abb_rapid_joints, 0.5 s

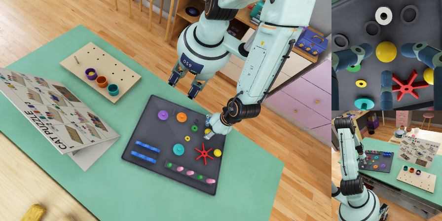R joints -37 36 110 -9 28 -10, 352 286 49, 0 1 -100, 58 82 0, 45, tips 0 -31 146, 26 15 146, -27 15 146. Torso joints 274. Base. Camera 697 154 688, -41 -13 -90, -57 81 14
MoveAbsJ [-36.8,36.1,110.0,-9.4,27.9,-9.9], vmax, fine, tool0;
g_MoveTo 45.2;
Set_thumb [0.0,-30.7,146.3];
Set_index [26.4,15.3,146.0];
Set_middle [-26.6,15.1,146.3];
Set_torso [273.8];
Set_base [0.0,0.0,0.0];

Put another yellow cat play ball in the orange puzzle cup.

MoveAbsJ [-36.7,38.6,109.5,-10.7,25.8,-9.0], vmax, fine, tool0;
g_MoveTo 36.4;
Set_thumb [0.0,-26.6,146.8];
Set_index [22.9,13.7,146.6];
Set_middle [-23.7,13.6,146.8];
